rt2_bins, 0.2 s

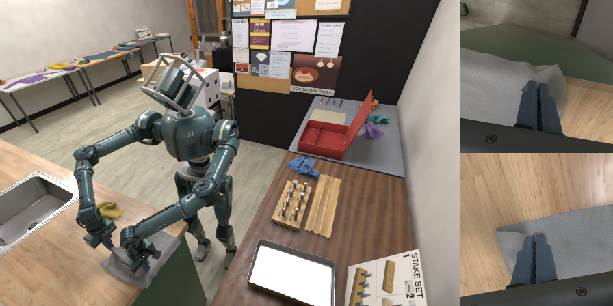R 547 -181 128, 3 -1 -100, -99 14 -3, 2. L 580 39 128, 4 -2 -100, 99 -15 4, 2. Base. Camera 844 551 1005, -74 -30 -61, -33 94 -7

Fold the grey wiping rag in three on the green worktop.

0 128 128 128 128 128 128 245 128 128 128 128 128 128 255 128 128 128
